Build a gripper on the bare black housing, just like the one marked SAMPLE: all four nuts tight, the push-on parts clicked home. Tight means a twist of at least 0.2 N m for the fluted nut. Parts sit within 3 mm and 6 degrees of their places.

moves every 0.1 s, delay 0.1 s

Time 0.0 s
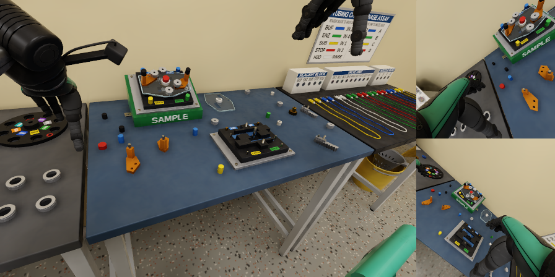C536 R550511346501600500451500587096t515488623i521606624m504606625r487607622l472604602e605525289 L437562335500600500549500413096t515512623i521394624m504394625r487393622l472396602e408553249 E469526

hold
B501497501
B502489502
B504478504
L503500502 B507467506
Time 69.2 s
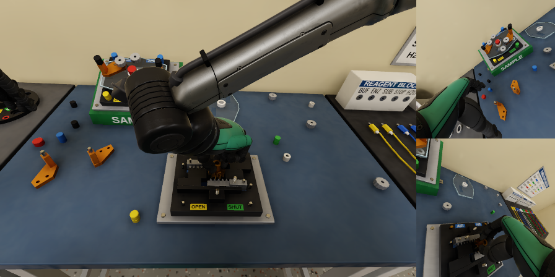C543 R505574309509600502566492575007t515536624i524559625m506558626r490542556l478541551e560489293 L421554311500600500509500400096t515512623i521394624m504394625r487393622l472396602e376548228 E484532

R500500501500508500500
R500500501500516500500
R500500500500519500500
R501500500500517500500
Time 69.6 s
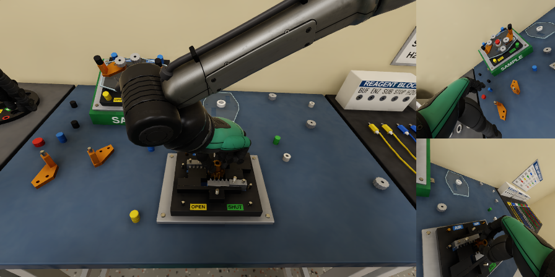C543 R505574310509600501576492565007t515536624i524559625m506558626r490542556l478541551e558490294 L421554311500600500509500400096t515512623i521394624m504394625r487393622l472396602e376548229 E484532

R501501500500512500500
R501502500500507500500
R501502500500504499500
R501501500500503499500
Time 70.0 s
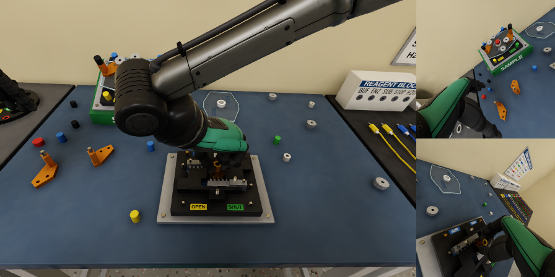C543 R505575310509600500585492552007t515536624i524558625m506558626r490542556l478541551e555491295 L421554311500600500509500400096t515512623i521394624m504394625r487393622l472396602e376548228 E484532

R500501500500502500500
R501502500
hold
hold
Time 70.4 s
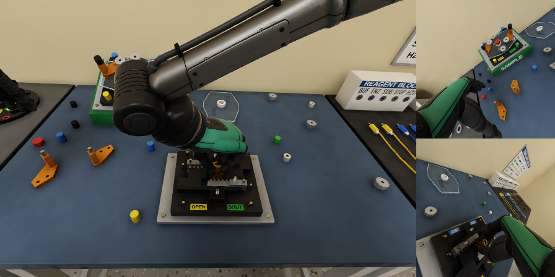C543 R505575310509600500586492550007t514536624i524558625m506558625r490542556l478541551e555492295 L421554311500600500509500400096t515512623i521394624m504394625r487393622l472396602e376548228 E484532

R500499500500497500500
R500498500500494500500
R500498500500493500500
R500499501500495500500
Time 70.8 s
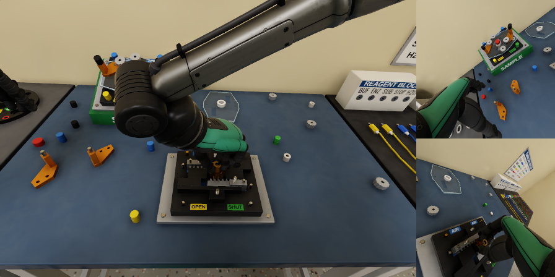C543 R505575310509600500583492555007t514536624i524558625m506558626r490542556l478541551e555492295 L421554311500600500509500400096t515512623i521394624m504394625r487393622l472396602e376548228 E484532

R500500501500499500500
R500500501500503500500
R500500500500505500500
R500500500500506500500t502513495i499495498m500493496
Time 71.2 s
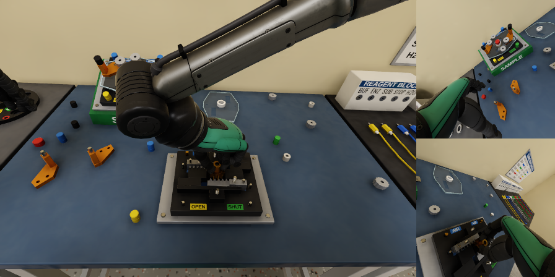C543 R505575310509600500583492555007t514536624i524558625m506558626r490542556l478541551e555492295 L421554311500600500509500400096t515512623i521394624m504394625r487393622l472396602e376548229 E484532

R500500500500506500500e495499499
R500500501500505500500
R500500501500505500500
R500500500500506500500
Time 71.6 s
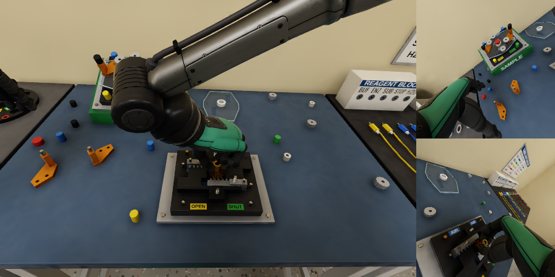C543 R505575310509600499587492548007t514536624i524558624m506558625r490542556l478541551e554491295 L421553311500600500509500400096t515512623i521394624m504394625r487393622l472396602e376548229 E484532

R500500500500506500500
R500500501500505500500
R500501500500502500500
R500502500500499500500
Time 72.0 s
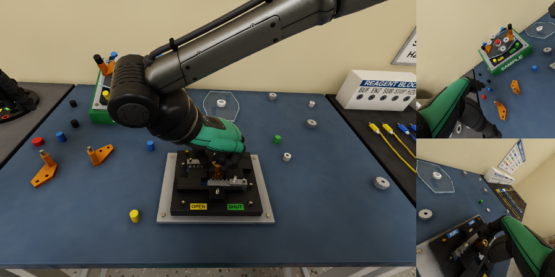C543 R505575310509600499591492541007t514536624i524558624m506558625r490542556l478541551e553492295 L421553311500600500509500400096t515512623i521394624m504394625r487393622l472396602e376548229 E484532

hold
hold
hold
R500502499500502500500t503513496
R501505499500505500500
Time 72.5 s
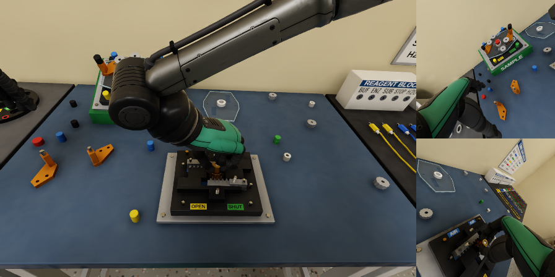C543 R505576310509600499590492543007t514536624i524558624m506558625r490542556l478541551e553492295 L421553311500600500509500400096t515512623i521394624m504394625r487393622l472396602e376548229 E484532

R501507499500506500500
R500506500500506500500
R500504500
hold
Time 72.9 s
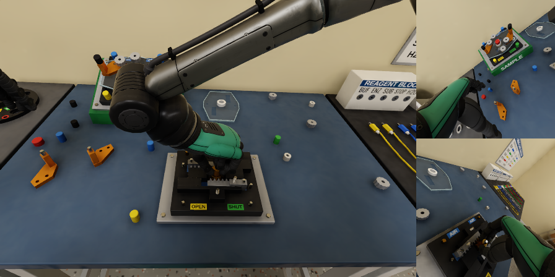C543 R505578310509600498593492536007t515536624i524558624m506558625r490542556l478541551e552494296 L421553311500600500509500400096t515512623i521394624m504394625r487393622l472396602e376548228 E484532

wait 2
Rt501507498i499497499m500497499
R500500500500499500500t501500500i500500501m500499500
Rt500499500i500501500m500501500
Rt500498500i500502500m500502500
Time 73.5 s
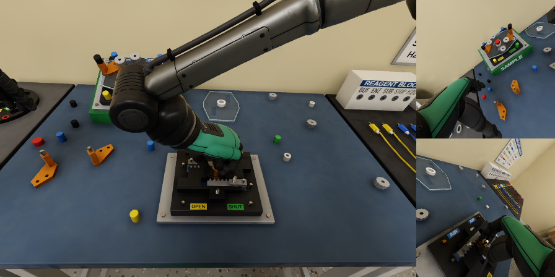C543 R505578310509600498593492535008t515535624i524559625m506559625r490542556l478541551e552494296 L421553311500600500509500400096t515512623i521394624m504394625r487393622l472396602e376548229 E484532

Rt500498500m500502500
Rt500498500i500502500m500502500
R500499500t500497500i500502500m500502500
R500491500t500490500i500508500m500508500r500498502l500499502
R502481500500499500500t500488500r500498506l500499503e503484490
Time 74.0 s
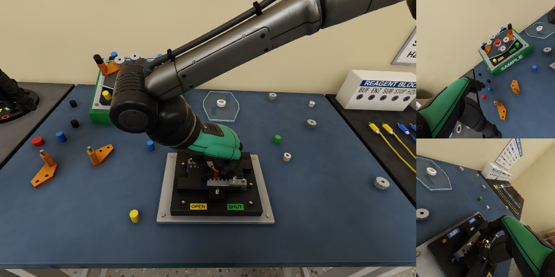C543 R505578310509600498593492536013t515533624i524562625m506562625r490542556l478541551e552494296 L421553311500600500509500400096t515512623i521394624m504394625r487393622l472396602e376548229 E484532

R510468504501497500500t500492500m500506500l501497504e513473481
R520460508501493500500t500498500l501499505e529474479
R534464514501489501500r500500502e549487482
R546473520501485501500r500500502l500501503e564501485
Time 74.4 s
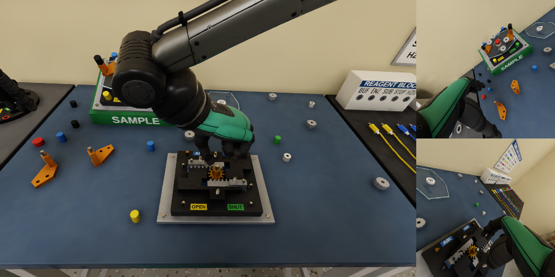C543 R509567312509600500591492540031t515523624i524569625m506569625r490540562l479539556e558486291 L421554311500600500509500400096t515512623i521394624m504394625r487393622l472396602e376548229 E484532

R554488524501483501500r500500502l500500502e570512484
R555500525502482501500r500500502e572526484
R553512523502482501500r500500502e572545485
R550522522502483501500e568561484
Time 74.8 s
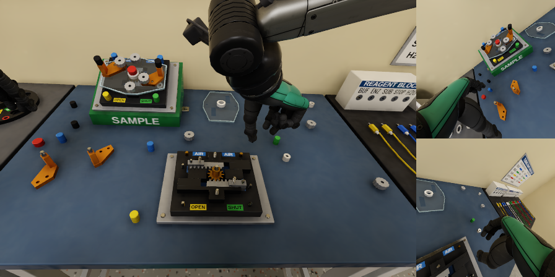C543 R529561321506600503580494560030t515524624i524569625m506570625r490540564l478539559e585490284 L421554311500600500509500400096t515512623i521394624m504394625r487393622l472396602e376548228 E484532

R545533520502485500500e556565482
R538540516502488500500e541559480
R525541510501492500500e526545485
R514538506501496500500e514531492
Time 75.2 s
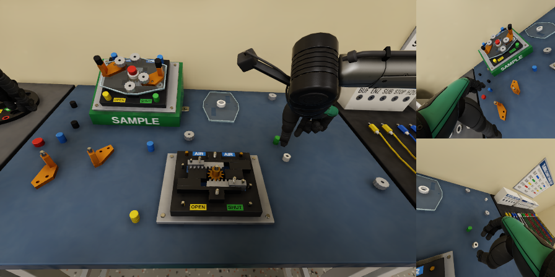C543 R547572329503600505565494576030t515524624i524569625m506570625r490540566l478539559e608514276 L421554311500600500509500400096t515512623i521394624m504394625r487393622l472396602e375548228 E484532

R506528503501498499500
R502520500
R500509500
hold
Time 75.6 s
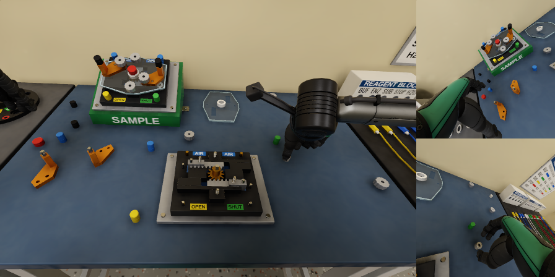C543 R550584330503600506561493579030t515524624i524569625m506570625r490540566l478539559e611523274 L421554311500600500509500400096t515512623i521394624m504394625r487393622l472396602e376548228 E484532

R500500500
hold
R500501500t500502500i500499500m500497500
R500505500t500508500i500493500m500492500
R500510499t500511500i500489500m500488500
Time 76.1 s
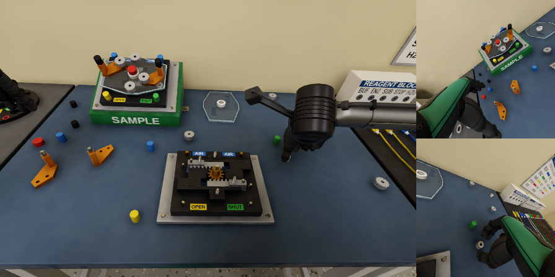C543 R550585330503600506562493579029t515524624i524569625m506569625r490540566l478539559e611523274 L421554311500600500509500400096t515512623i521394624m504394625r487393622l472396602e376548228 E484532

R500509499t500511500i500489500m500493500e499507500
R500505500t500503500i500496500m500495500e500507500
R501502500i499500500m500499500
R501501500t501505498i499498499m500496498r500500499l501500499
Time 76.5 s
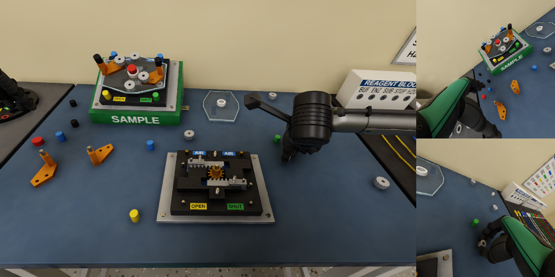C543 R550588330503600506561493579011t515533625i524559626m506559626r490540566l478539559e611525275 L421553310500600500509500400096t515512623i521394624m504394625r487393622l472396602e376548229 E484532

Rt502511496i499495498m500495497r500500497l501500497
Rt501513496i499494498m500494497
Ri499494498m500494498r500500497
Rr500500497l501501498
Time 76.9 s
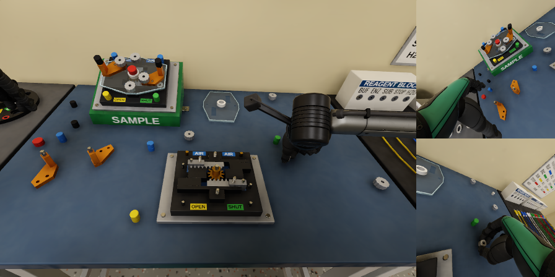C543 R550589330503600506562493579008t515534624i524559625m506558625r490540563l479539557e611525275 L421554311500600500509500400096t515512623i521394624m504394625r487393622l472396602e376548229 E484532

R500499500l501501498
R499493500r500500497l500501498
R496485499
R485476496500496500500r500501497l500500498
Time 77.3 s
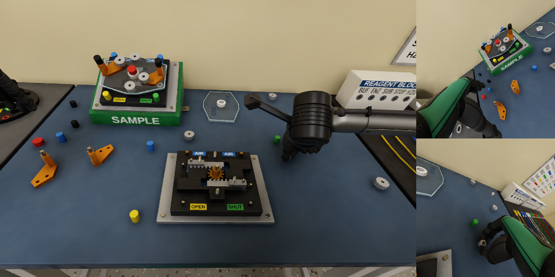C543 R550587330503600506562493578008t515535624i524559625m506557625r490540560l479540554e611525275 L421554311500600500509500400096t515512623i521394624m504394625r487393622l472396602e376548228 E484532

R473472493500492500500
R461473491500489500500r500501498l500501498
R454477489500487500500e477479522
R450481488500486500500e472478524
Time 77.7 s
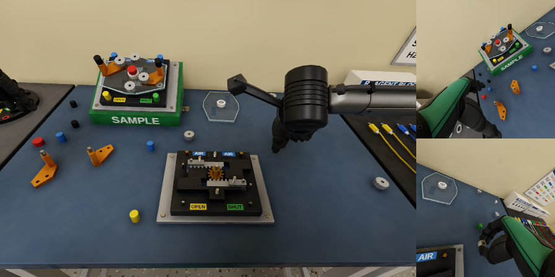C543 R538577327503600507552493585008t515535624i524559625m506557625r490541557l478541552e607520279 L421554311500600500509500400096t515512623i521394624m504394625r487393622l472396602e376548229 E484532

R449484487500485501500r500501499l500501499e469478522
R448487487499485501500e466481522
R448489487499485500500e464482521
R447492487500485500500e460484520
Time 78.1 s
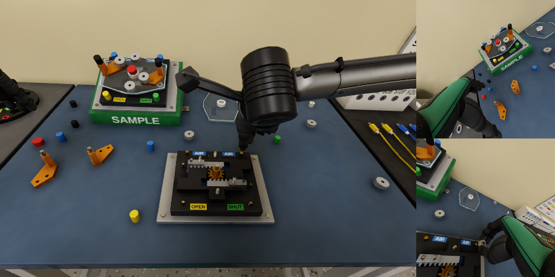C543 R517571322501600507534493594008t515535624i524559625m506557625r490542556l478542551e595512289 L421554311500600500509500400096t515512623i521394624m504394625r487393622l472396602e376548229 E484532

R447495487500485501500
R449499487500486501500
R453503488500487501500
R464511491500489501500e471499510
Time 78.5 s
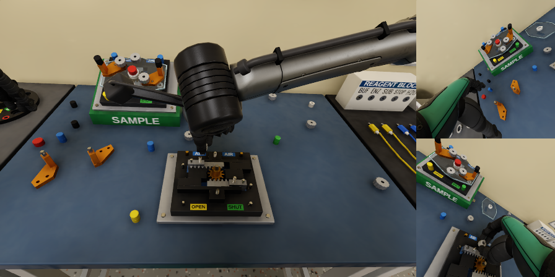C543 R496569317500600507514493599008t515535624i524559625m506557625r490542556l478542551e579506297 L421554311500600500509500400096t515512623i521394624m504394625r487393622l472396602e376548229 E484532

R477517495500493501500
R490517498
R497513499500499501500
R500507500
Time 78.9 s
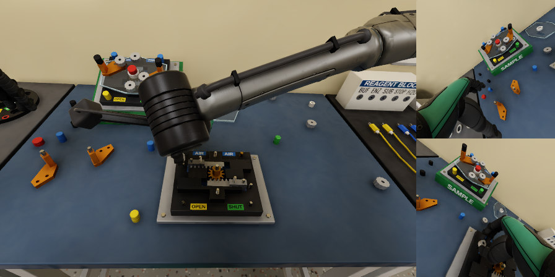C543 R487575315499600507506493600008t515535624i524559625m506557625r490542556l478542551e569507300 L421554311500600500509500400096t515512623i521394624m504394625r487393622l472396602e376548228 E484532

hold
hold
hold
R503500500501500499500
R504501500501500498500
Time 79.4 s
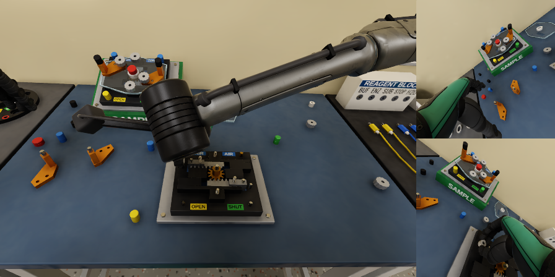C543 R487577315499600507505493600008t515535624i524559625m506557625r490542556l478542551e569508301 L421554311500600500509500400096t515512623i521394624m504394625r487393622l472396602e376548229 E484532

R503501500
R501501499
R501501499
R500502500
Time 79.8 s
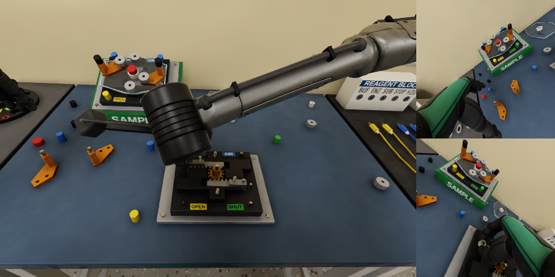C543 R488577315500600507505493600008t515535624i524559625m506557625r490542556l478542551e569508301 L421554311500600500509500400096t515512623i521394624m504394625r487393622l472396602e376548228 E484532

R500506500
R500509500
hold
hold
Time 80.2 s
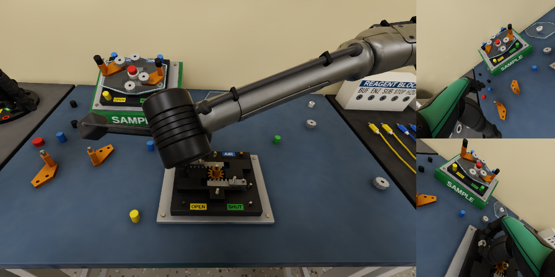C543 R488579315500600508505492600008t515535624i524559625m506557624r490542556l478542551e569509301 L421554311500600500509500400096t515512623i521394624m504394625r487393622l472396602e376548229 E484532

R500504499
hold
hold
R501500499
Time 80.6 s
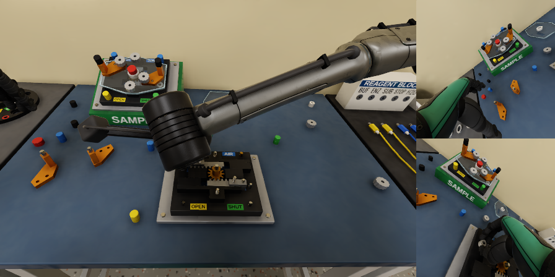C543 R488579315500600508505492600008t514535624i524559625m506558625r490542556l478542551e568509301 L421554311500600500509500400096t515512623i521394624m504394625r487393622l472396602e376548229 E484532

R501496499
R500493499
R500492500
hold
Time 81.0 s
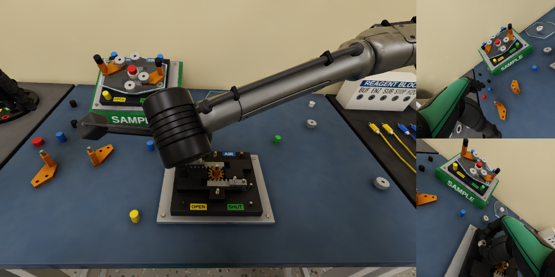C543 R488578315500600507505493600008t515535624i524559625m506558625r490542556l478542551e569509301 L421554311500600500509500400096t515512623i521394624m504394625r487393622l472396602e376548228 E484532

R500498500
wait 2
R499498499
R498497499
R498499499
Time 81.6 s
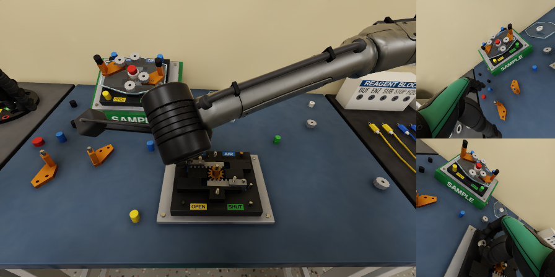C543 R488577315500600507505493600008t515535624i524559625m506558625r490542556l478542551e569508301 L421554311500600500509500400096t515512623i521394624m504394625r487393622l472396602e376548228 E484532

R499503499
R500507500
R501509500
hold
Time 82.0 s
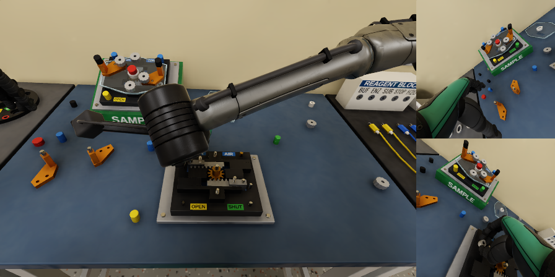C543 R488578315500600508505492600008t515535624i524559625m506558625r490542556l478542551e568509301 L421554311500600500509500400096t515512623i521394624m504394625r487393622l472396602e376548229 E484532

R501504499
hold
hold
R501501499e499497499
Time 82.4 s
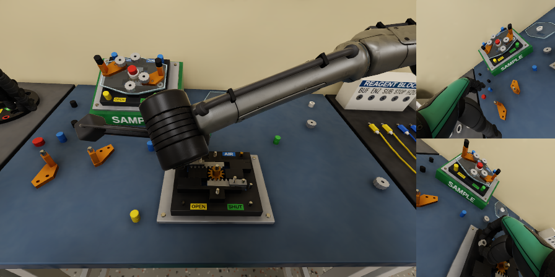C543 R488579315500600508505492600008t515535624i524559625m506557625r490542556l478542551e568509302 L421554311500600500509500400096t515512623i521394624m504394625r487393622l472396602e376548229 E484532

R501498499
R501495499
R500494500
R500495500
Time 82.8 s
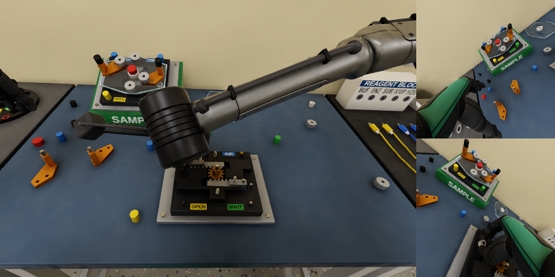C543 R488578315500600507505493600008t515535624i524559625m506558625r490542556l478542551e568508301 L421554311500600500509500400096t515512623i521394624m504394625r487393622l472396602e376548228 E484532

hold
hold
hold
R501499500
R502500501499500501500
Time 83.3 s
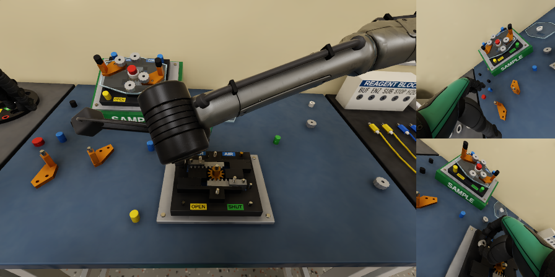C543 R488577315500600507505493600008t515535624i524559625m506558625r490542556l478542551e568508301 L421554311500600500509500400096t515512623i521394624m504394625r487393622l472396602e376548228 E484532

R502501501
R501503500
R500506499
R500509499
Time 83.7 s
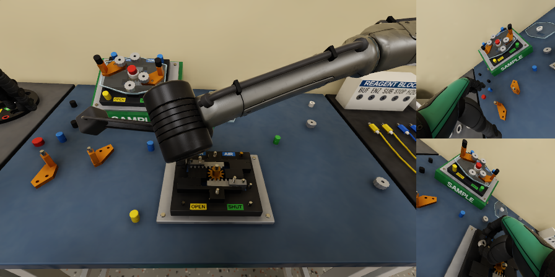C543 R488577315499600507505494600008t515535624i524559625m506558625r490542556l478542551e569508301 L421554311500600500509500400096t515512623i521394624m504394625r487393622l472396602e376548228 E484532

R500507500
hold
R501503499
Rt502511497i499493498m499493497r500501500
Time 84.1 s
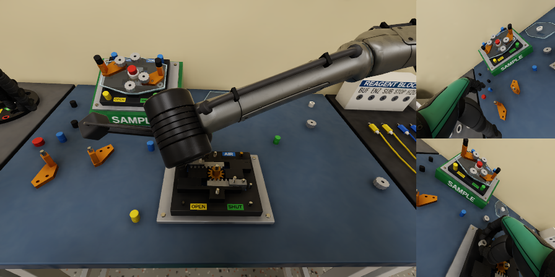C543 R488579315499600507505493600008t515535624i524559625m506558625r490542556l478542551e569509301 L421554311500600500509500400096t515512623i521394624m504394625r487393622l472396602e376548229 E484532

hold
R501500499
R501497499
R501495499
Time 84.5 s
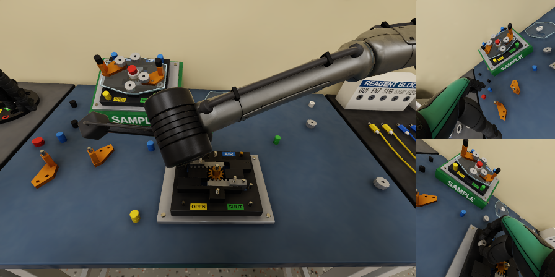C543 R488579315499600507505493600008t515535624i525559625m506558625r490543556l478542551e569509301 L421554311500600500509500400096t515512623i521394624m504394625r487393622l472396602e376548229 E484532

R500493499
hold
R500497500m500495498
hold
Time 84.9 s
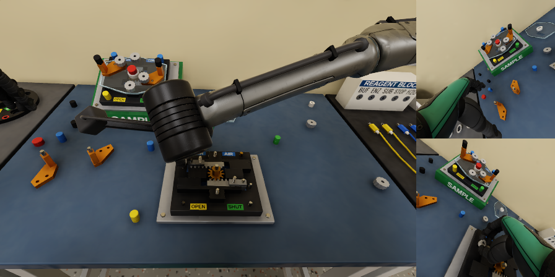C543 R488577315499600507505493600007t515535624i525559625m505557625r490543556l478542551e570509301 L421553311500600500509500400096t515512623i521394624m504394625r487393622l472396602e376548229 E484532

hold
R498493500
R492487499
R474489498e475492503
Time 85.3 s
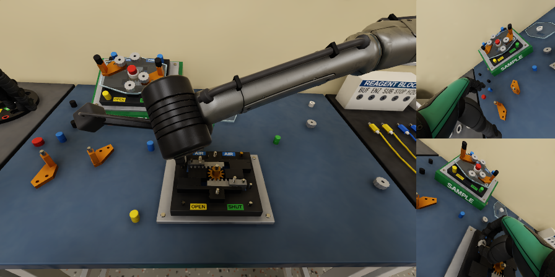C543 R488575315499600507505493600008t515535624i525559625m505557625r490543556l478542551e569508301 L421554311500600500509500400096t515512623i521394624m504394625r487393622l472396602e376548228 E484532

R457498498500500501500e456496506
R448509497e446503507
R449518497500500501500e447508505
R461524498
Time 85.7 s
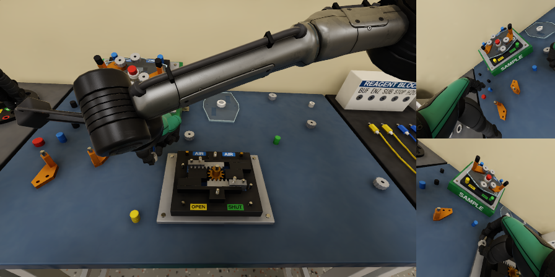C543 R471576314499600506505494600008t515535624i525559625m505557625r490543556l478542551e555507303 L421554311500600500509500400096t515512623i521394624m504394625r487393622l472396602e376548229 E484532

R475528498
R489523500
R497516500
R500508500
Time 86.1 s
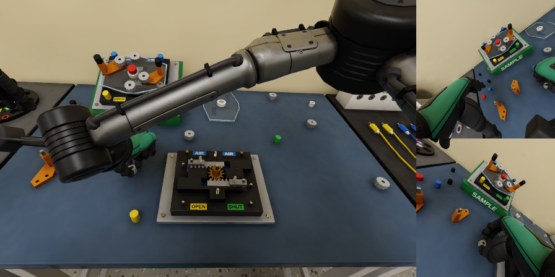C543 R462585314499600506505494600008t515535624i525559625m505557625r490543556l478542551e541512304 L421553311500600500509500400096t515512623i521394624m504394625r487393622l472396602e376548228 E484532

hold
R501500500500500501500
hold
hold
